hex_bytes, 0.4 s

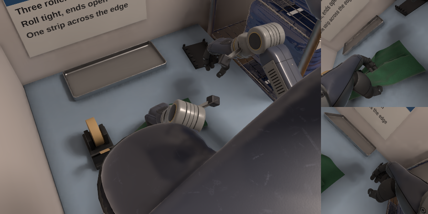R 144 703 704, -5 100 7, -61 -9 79, 24, tips 15 27 124, 24 66 125, 6 66 125, -10 40 66, -22 39 59. L -8 774 530, 0 100 1, 52 1 -86, 45, tips 14 -16 125, 23 -76 125, 7 -77 125, -10 -41 62, -21 -40 56. Base. Camera 1643, -3 78 62, 100 3 0

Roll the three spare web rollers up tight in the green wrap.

800800800800800800C088008008008008008008008008008008008008008008007FB7FE8018017FF7EE5777F88B58067FD76D8027FE75380B80180A82880280280F800800800
